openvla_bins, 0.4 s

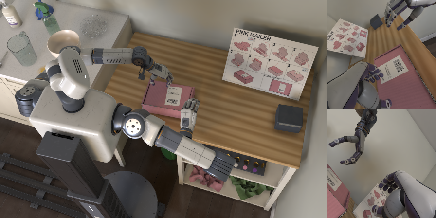R 141 -8 1687, 44 -46 77, -16 -88 -44, 47, tips 15 16 125, 21 78 126, 4 78 125, -13 78 122, -27 80 109. L -15 -129 1796, -3 52 86, -100 -5 0, 58, tips 14 -11 124, 21 -84 125, 4 -84 125, -13 -83 122, -27 -86 109. Base. Camera 2399, -7 -52 -85

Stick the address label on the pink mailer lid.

128 128 128 128 128 128 123 128 128 128 128 128 128 128 128 128 128 128 128 128 128 128 61 123 113 128 128 128 153 128 128 128 128 128 128 128 128 128 128 128 128 128 128 128 128 128 128
